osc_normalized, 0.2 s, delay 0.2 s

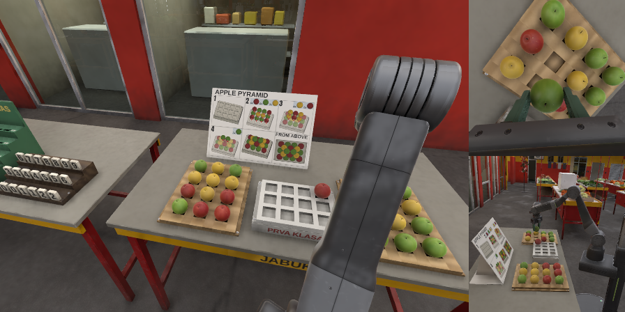R 635 -46 119, 4 -17 -99, -38 -91 14, 55. Base. Camera -95 49 626, 67 45 -59, 56 -83 0

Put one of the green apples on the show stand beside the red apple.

[-0.130, 0.258, 0.037, 0.054, 0.005, 0.000, 0.06, 0.000, 0.000, 0.000]
